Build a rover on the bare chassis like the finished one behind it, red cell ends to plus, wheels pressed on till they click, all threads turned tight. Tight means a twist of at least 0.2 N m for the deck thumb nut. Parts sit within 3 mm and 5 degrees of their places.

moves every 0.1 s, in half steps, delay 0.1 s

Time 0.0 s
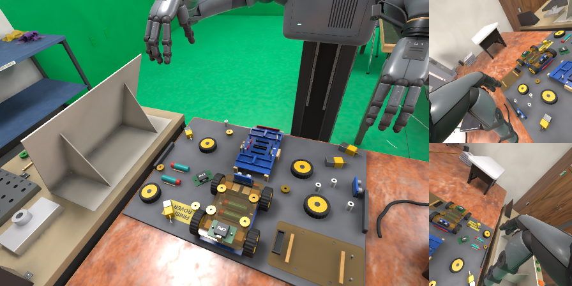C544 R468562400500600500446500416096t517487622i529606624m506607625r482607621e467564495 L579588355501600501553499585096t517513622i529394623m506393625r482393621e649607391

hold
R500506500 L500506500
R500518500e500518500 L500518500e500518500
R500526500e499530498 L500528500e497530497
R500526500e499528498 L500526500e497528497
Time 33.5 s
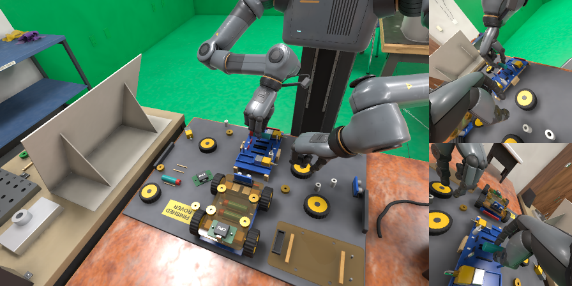C544 R518631388491600499434493425005t516530623i524557625m506545563r486543557e484602477 L546627348498600505572505431010t517472624i525435625m506457574r487460566e641579365

L516528482
L508516494499502498500
hold
L500500500
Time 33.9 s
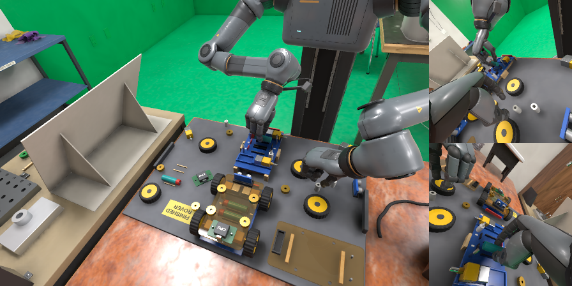C544 R519633388491600499434494425005t517530623i524557625m506545563r486543557e485603478 L550633343498600505563505423010t517472624i525435625m506456575r487460567e639580365

hold
R500502500
R500508500
R500514497
R500512497
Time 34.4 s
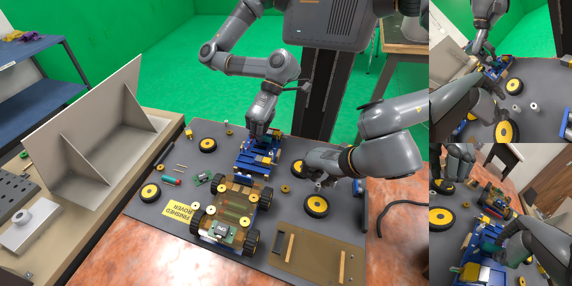C544 R519634388491600499434494425005t517530623i524557625m506545563r486543557e485603478 L550633343498600505564505423010t517472624i525435625m506456575r487460567e639580365

R500508500
R503504500
R506502498
R503504497498500494500
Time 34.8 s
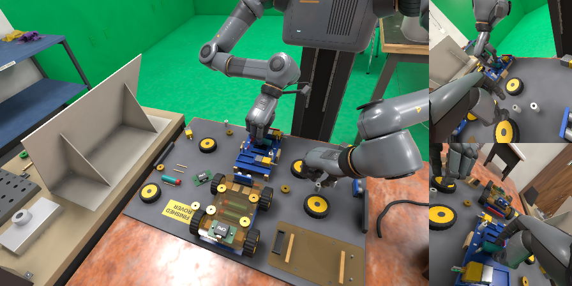C544 R519636388492600499434494425005t517530623i524557625m506545563r486543557e486604478 L550633343498600505564505423010t517472624i525435625m506456575r487460567e639580365

R498506501495500491500
R497506503495500491500
R497506503498500494500
hold
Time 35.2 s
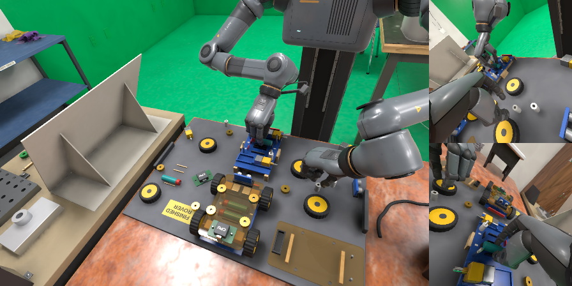C544 R519637387496600497434495425005t517530623i524557625m506545563r486543557e485604480 L550633343498600505564505423010t517472624i525435625m506456575r487460567e639580365

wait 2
R498506501t501508498i499493497
R498508501t500501500i500499500
Rt500499500i500501500
Rt500498500i500501500
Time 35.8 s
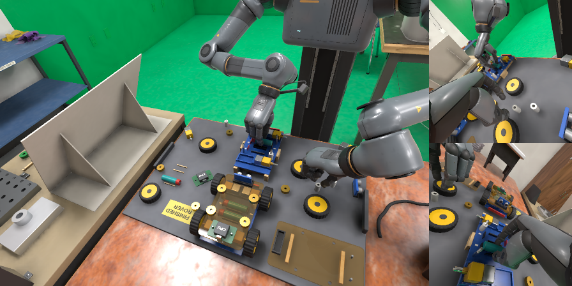C544 R519637388498600496434496425006t516530623i524558625m506545563r486543557e485605481 L551633343498600505564505423010t517472624i525435625m506456575r487460567e639580365

Rt501498500i500501500
R500500500t501498500i500502500
R500490500t501497500i501504500
R498480501i500504500
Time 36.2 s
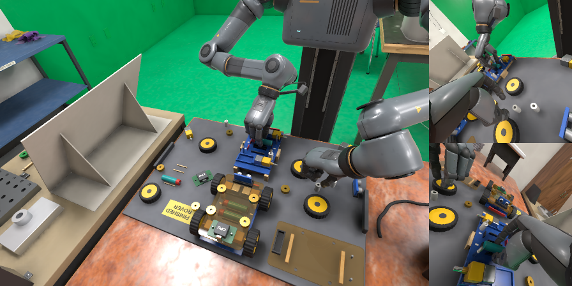C544 R519637388498600497434496425009t516527624i525559625m506545563r486543557e485605481 L550633343498600505564505423010t517472624i525435625m506456575r487460567e639580365

R498476501t500499500i501505500m500499503r500499502
R498480501t500502500i500503500m500500506r500498506
Rm500500506r500497507
R500496500m500500506r500498506
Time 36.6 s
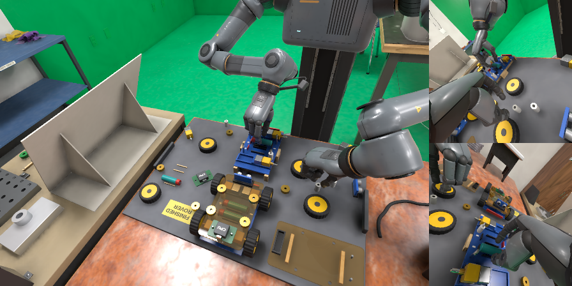C544 R519633388498600497434496425013t517525624i525565625m506544566r487542559e485604481 L550633343498600505564505423010t517472624i525435625m506456575r487460567e639580365

Rm500500505r500499504
Rt500501500m500499505r500500503
Rt500503500i500497500 L501502502t500502500i500498500
R500502500t500505500i500495500 L504512505
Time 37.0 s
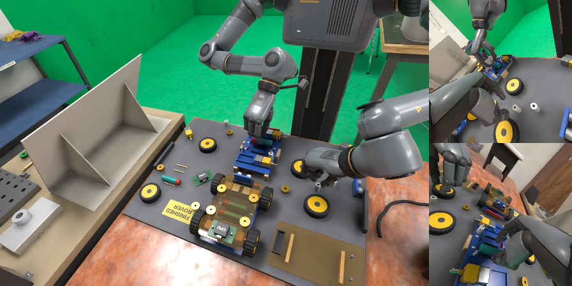C544 R519633388498600497434496425012t517527624i525565625m506544573r487540566e485604480 L550633343498600505564505423010t517472624i525435625m506456575r487460567e639580365

Rt500505500m500500501 L508524507502502499500
R500504500t500505500i500495500 L509538508
R500506500t500505500i500495500 L509546508
R500508500t500505500i500495500 L507540505
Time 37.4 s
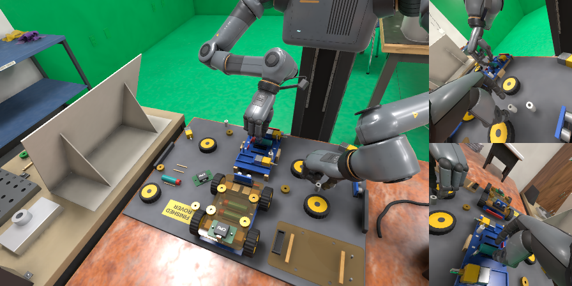C544 R519633388498600497434496425004t517532624i525560625m506544575r487540566e485604480 L552638344499600506563505422013t517474624i525433625m506456575r487460567e640582366

R500510500t500505500i500494500e497496503 L504526502
R501514502t500505500i500494500 L501512502
R498518501t500505500i499495500
R497522500t501503499i500496498
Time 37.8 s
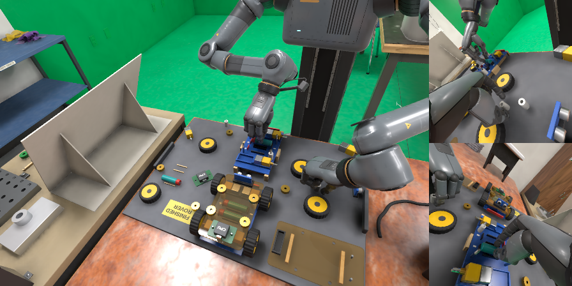C544 R519635388497600496434496425000t517537624i524554626m506544575r487540566e485604481 L553644345499600506563505422013t517474624i525433625m506456575r487460567e640585367

R500526500t501507497i499491496m500500498r500500499
R500528500m500500497r500500497
R498528501502500499500i500493497 L497502497
R498526501m500500497r500500497
